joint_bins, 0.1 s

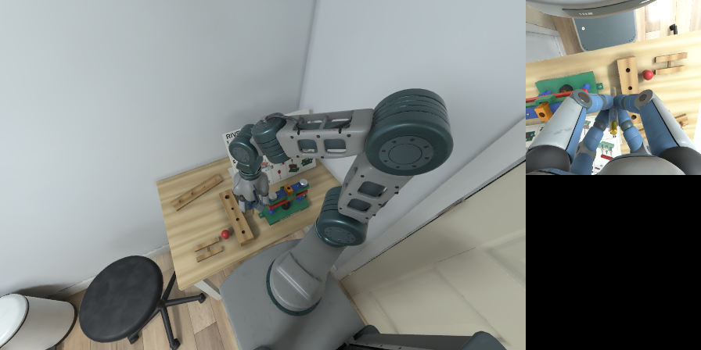R joints 72 -109 -9 131 0 57 4, 318 3 221, 1 1 -100, 83 56 1, 6, tips 0 -12 157, 12 0 157, 0 13 157, -13 0 157. Torso joints 589. Base. Head -28 52. Camera 6 128 794, 54 -29 -79, -47 -88 0

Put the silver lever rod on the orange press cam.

133 139 123 126 128 135 106 0 128 128 128 128 128 128 128 128 128 128 128 128 128 128 128 128 128 128
